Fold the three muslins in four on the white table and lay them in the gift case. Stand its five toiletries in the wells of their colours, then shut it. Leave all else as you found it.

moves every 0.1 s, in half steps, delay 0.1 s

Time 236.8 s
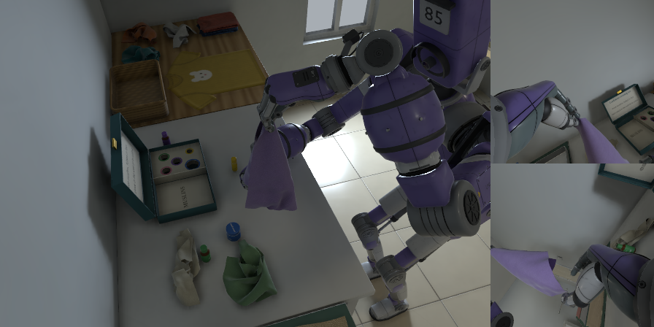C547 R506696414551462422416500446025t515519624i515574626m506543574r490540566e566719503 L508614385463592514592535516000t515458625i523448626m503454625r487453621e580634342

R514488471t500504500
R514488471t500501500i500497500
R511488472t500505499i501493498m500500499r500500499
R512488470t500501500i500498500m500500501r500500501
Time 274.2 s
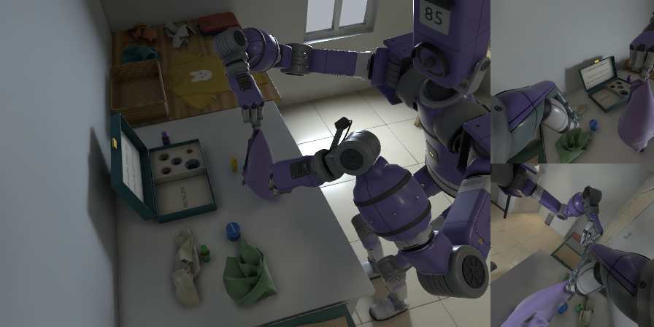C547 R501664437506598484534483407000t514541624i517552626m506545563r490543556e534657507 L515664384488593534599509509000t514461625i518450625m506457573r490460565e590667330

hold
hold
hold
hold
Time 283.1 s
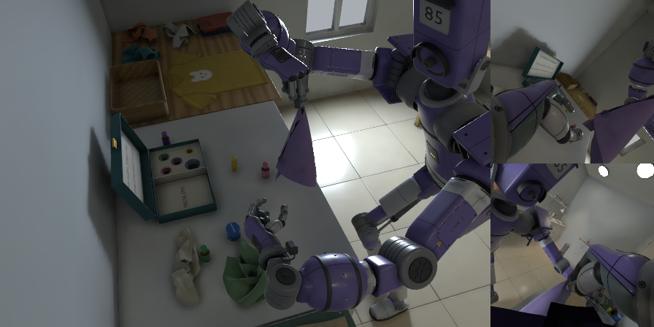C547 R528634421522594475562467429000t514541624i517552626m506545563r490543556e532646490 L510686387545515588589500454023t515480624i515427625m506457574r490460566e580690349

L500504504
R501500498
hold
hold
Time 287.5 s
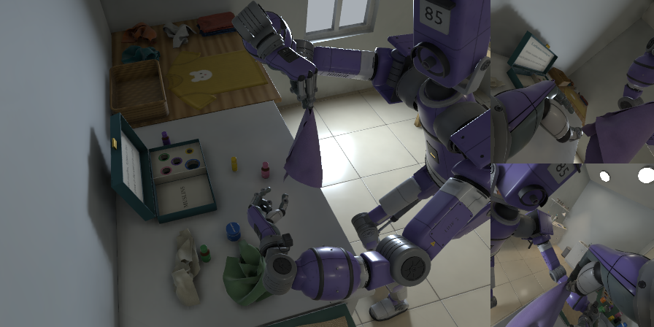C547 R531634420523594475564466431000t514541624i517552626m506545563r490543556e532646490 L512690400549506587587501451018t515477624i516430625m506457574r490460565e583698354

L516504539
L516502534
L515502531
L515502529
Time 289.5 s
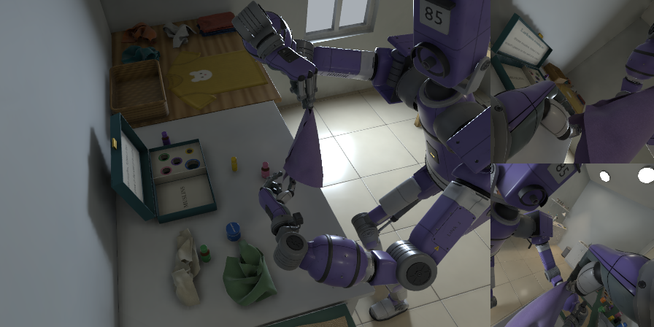C547 R531634420523594475564466431000t514541624i517552626m506545563r490543556e532646490 L519691414549503587587500451010t515471624i515436626m506457574r490460566e589707355

Lt499496500i500506500
Lt499496500i500506500
Lt500496500i501506500
Lt500495500i501506499
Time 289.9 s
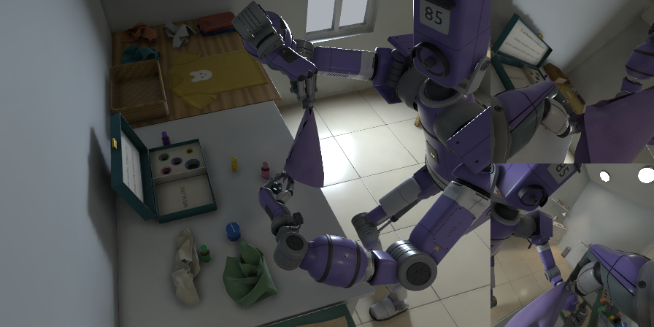C547 R531634420523594475564466431000t514541624i517552626m506545563r490543556e532646490 L519691414549503587587500451001t515466624i516443626m506457574r490460566e589707355

Lt500495500
Lt500495500
Lt500495500i500504499
Lt500493500
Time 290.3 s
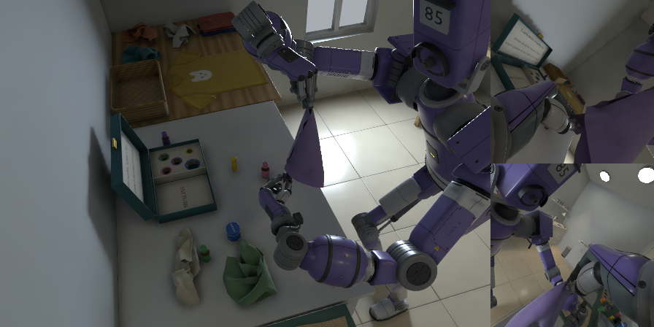C547 R531634420523594475564466431000t514541624i517552626m506545563r490543556e532646490 L519691414549503587587500451000t515462625i517448626m506457574r490460566e589707355

Lt501492500i501505499
Lt501492499i501504499
Lt502489497i502510497m500500499r500500499
Lt502483494i503515494m500500497r500500497
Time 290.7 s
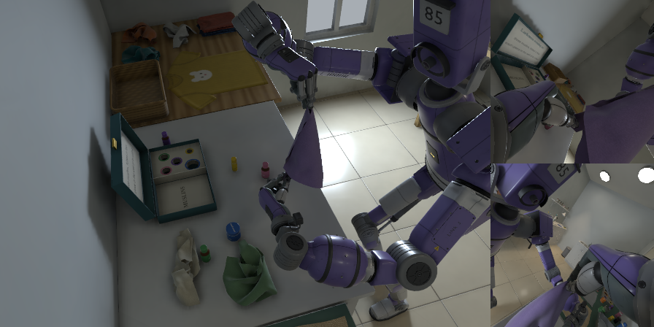C547 R531634420523594475564466431000t514541624i517552626m506545563r490543556e532646490 L519691414549503587587500451000t514460626i517447626m506456574r490460566e589707355

Lt502480492i503519492
Lt502480493m500500497r500500497
Lm500500497r500500497
Lm500500497r500500497
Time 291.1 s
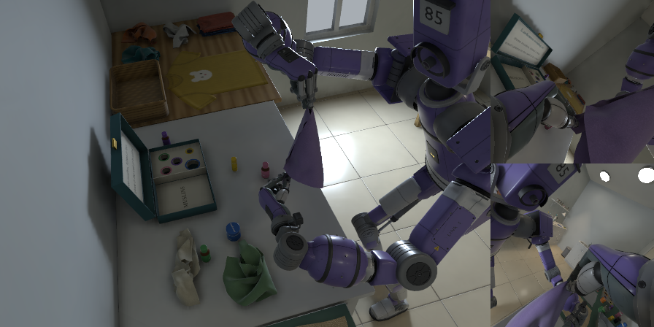C547 R531634420523594475564466431000t514541624i517552626m506545563r490543556e532646490 L519691414549503587587500451000t514459626i517448626m506456571r490460563e589707355

Li503518493m500500497r500500497
Lm500500497r500499497
Lm500500497r500499497
Lt503480493m500500497
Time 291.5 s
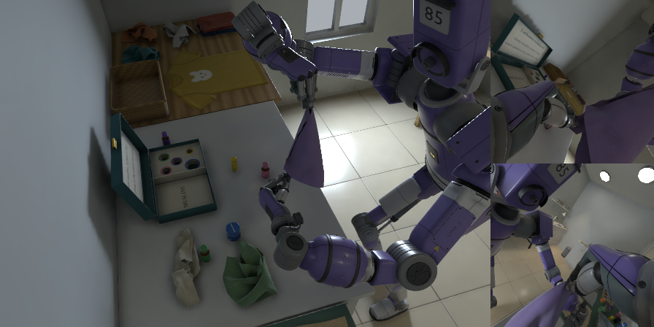C547 R531634420523594475564466431000t514541624i517552626m506545563r490543556e532646490 L519691414549503587587500451000t513459626i517449625m506456567r490459559e589707355

Lr500499498
Lm500499498
Lr500499499
Lr500499499
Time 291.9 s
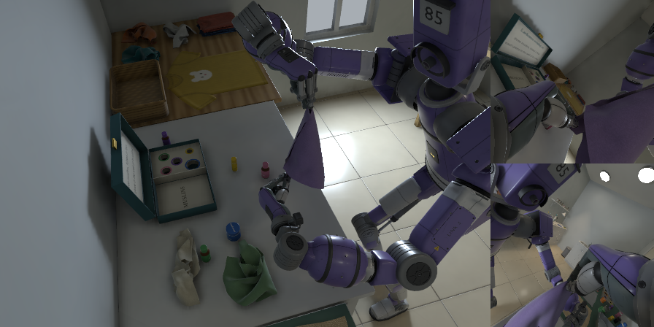C547 R531634420523594475564466431000t514541624i517552626m506545563r490543556e532646490 L519691414549503587587500451000t513459626i517449625m506456564r490458556e589707355

R499504502 L493498496497498501500
R500506504 L484494487493498503500
R498508506 L480490480492498505500
R498508506 L478490479492498505500
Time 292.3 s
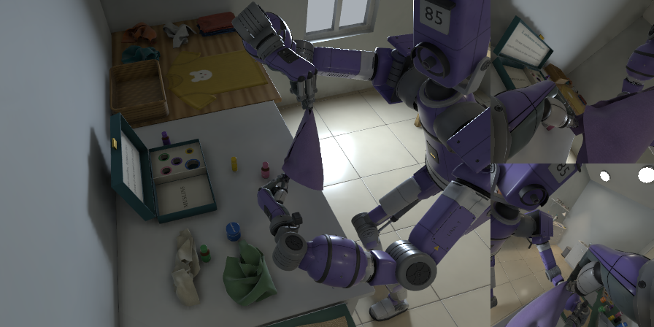C547 R531634420523594475564466431000t514541624i517552626m506545563r490543556e532647490 L518691413548506588588500452000t513459626i517449625m506455563r490457555e588705355

R500508504 L480492480492498505500
R500508504 L480490483492498505500
R498508506 L479490481491498503500
R498508506 L479492481491498503500
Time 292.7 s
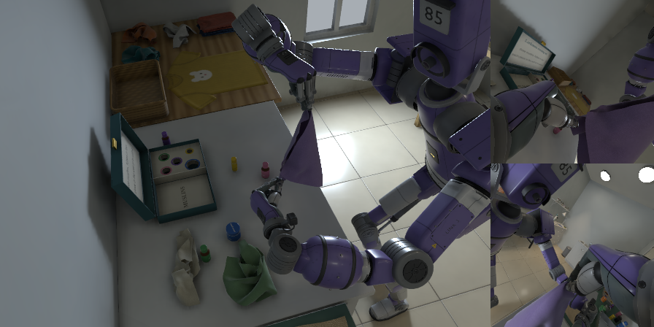C547 R531636421523594475564466431000t514541624i517552626m506545563r490543556e532648492 L513689408546512588588500453000t513459626i517449625m506455563r490457555e584701354

R498506503 L485494486493498503500
hold
R500500500
hold
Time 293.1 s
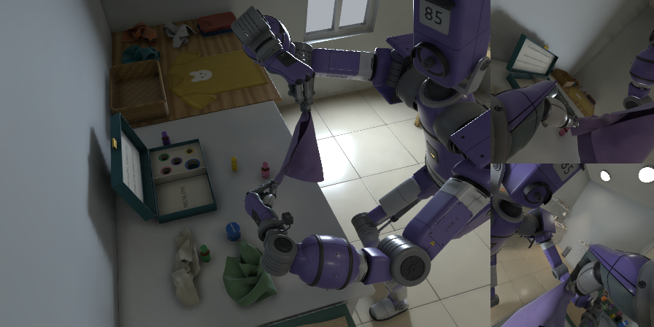C547 R530637422523594475564466431000t514541624i517552626m506545563r490543556e532649493 L510688405545517588589500454000t513459626i517449625m506455563r490457555e582697353

hold
hold
hold
hold
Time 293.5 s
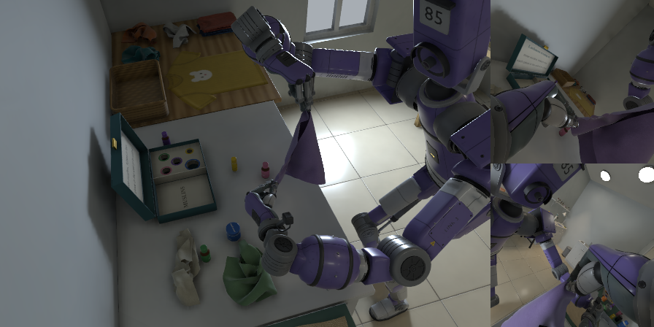C547 R530637422523594475564466431000t514541624i517552626m506545563r490543556e532649493 L510688405545517588589500454000t513459626i517449625m506455563r490457555e582697353

hold
hold
hold
hold
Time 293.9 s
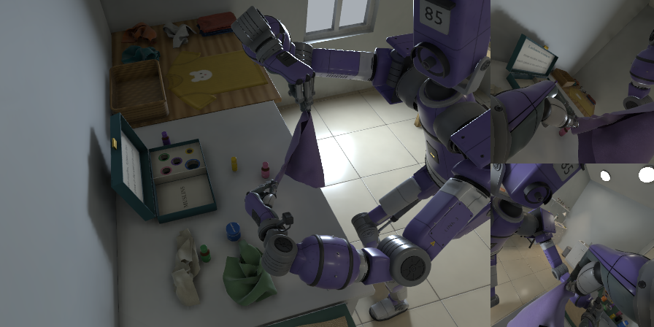C547 R530637422523594475564466431000t514541624i517552626m506545563r490543556e532649493 L510688405545517588589500454000t513459626i517449625m506455563r490457555e582697353

hold
hold
hold
hold
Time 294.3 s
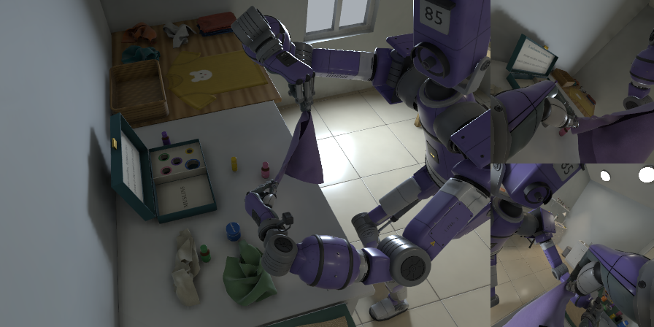C547 R530637422523594475564466431000t514541624i517552626m506545563r490543556e532649493 L510688405545517588589500454000t513459626i517449625m506455563r490457555e582697353

hold
hold
hold
hold
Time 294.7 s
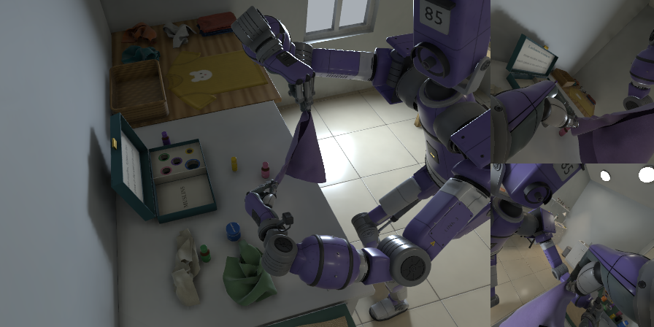C547 R530637422523594475564466431000t514541624i517552626m506545563r490543556e532649493 L510688405545517588589500454000t513459626i517449625m506455563r490457555e582697353

hold
hold
hold
hold
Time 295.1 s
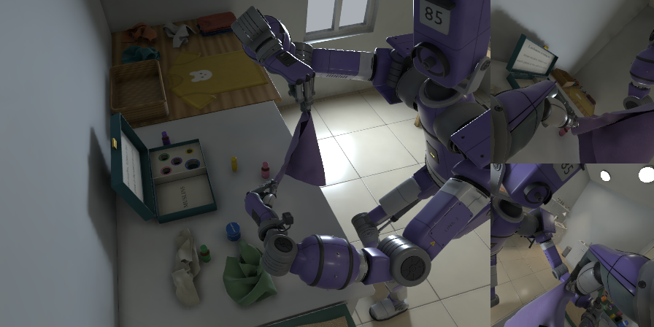C547 R530637422523594475564466431000t514541624i517552626m506545563r490543556e532649493 L510688405545517588589500454000t513459626i517449625m506455563r490457555e582697353

hold
hold
hold
hold
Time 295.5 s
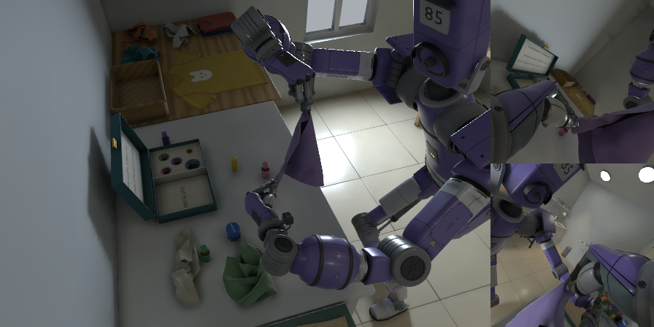C547 R530637422523594475564466431000t514541624i517552626m506545563r490543556e532649493 L510688405545517588589500454000t513459626i517449625m506455563r490457555e582697353

hold
hold
hold
hold
